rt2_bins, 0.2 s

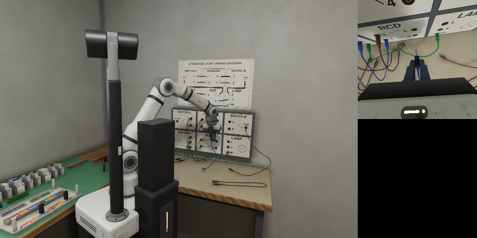R -69 -621 201, 8 -37 -92, -97 -22 0, 10. Base. Camera -730 605 556, 61 -78 -16, -79 -62 2

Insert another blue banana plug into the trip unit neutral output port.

0 130 117 103 129 129 133 255 128 128 128
